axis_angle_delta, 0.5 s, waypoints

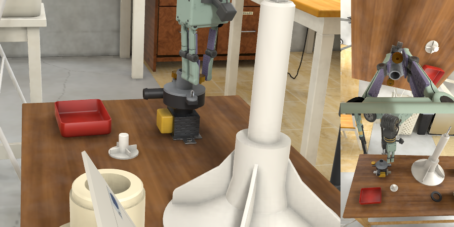R 701 56 804, 0 0 -100, 100 8 0, 24. Camera 1211 951 1106, -42 -83 -35, -90 44 4

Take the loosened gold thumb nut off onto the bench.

position: -7.2 0.3 -2.5; rotation: 0.00 0.00 -1.00 63.2; gripper: 1.5
